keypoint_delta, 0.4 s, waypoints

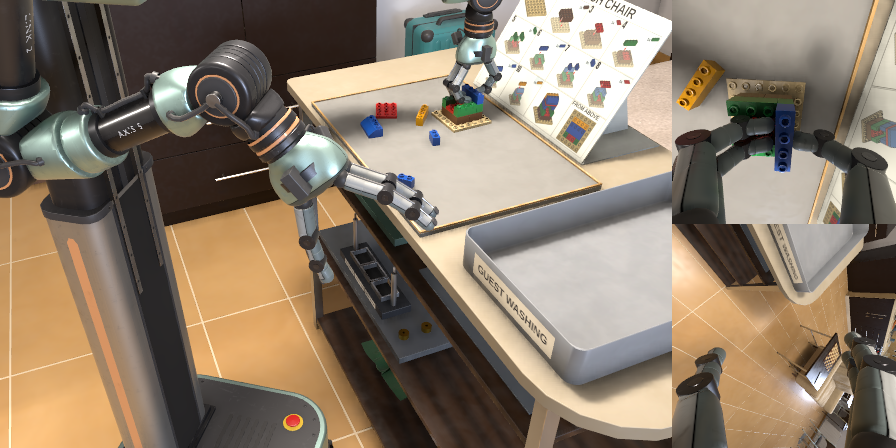R 26 468 606, 61 77 -17, 77 -63 -12, 126, tips 0 -75 146, 12 74 147, -12 74 147. L 277 660 1362, 0 100 0, 92 0 40, 15, tips 0 14 124, 12 -17 130, -12 -18 132. Base. Camera 712, -2 59 81, 100 3 0

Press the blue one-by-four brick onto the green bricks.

R501501500i500500500m500500500 L493503497505501504495501499t500504505i500498502m500500501 B500500500
